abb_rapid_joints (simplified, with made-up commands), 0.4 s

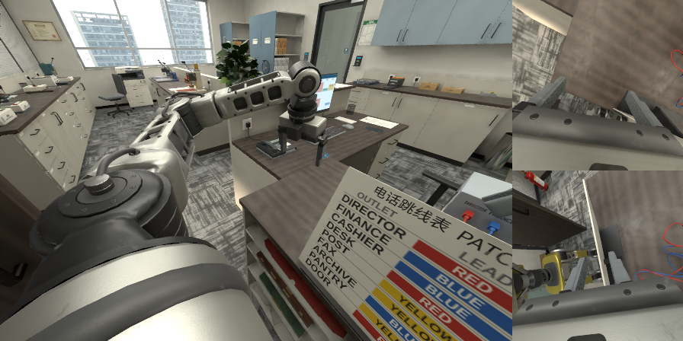R joints 117 17 -108 69 -29 80 -39, 455 16 329, -29 50 -81, 94 -1 -34, 40. L joints 90 69 -73 103 85 -98 45, 456 364 245, 21 5 -98, 21 -98 0, 110. Torso joints 459. Base. Head 55 35. Camera 90 72 499, 47 67 -57, 82 -57 0
T_ROB_R: MoveAbsJ [116.8,17.1,-108.2,69.5,-28.6,79.9,-38.6], v10, fine, tool0;
T_ROB_R: g_MoveTo 39.9;
T_ROB_L: MoveAbsJ [89.6,69.3,-73.0,103.3,84.7,-97.6,44.6], v10, fine, tool0;
T_ROB_L: g_MoveTo 109.7;
Set_torso [458.7];
Set_base [0.0,0.0,0.0];
Set_head [55.1,35.0];

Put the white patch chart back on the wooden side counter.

T_ROB_R: MoveAbsJ [117.5,18.4,-108.0,69.6,-28.6,81.2,-38.8], v20, fine, tool0;
T_ROB_R: g_MoveTo 79.9;
T_ROB_L: MoveAbsJ [89.6,69.3,-73.0,103.4,84.7,-97.6,44.7], v10, fine, tool0;
T_ROB_L: g_MoveTo 110.0;
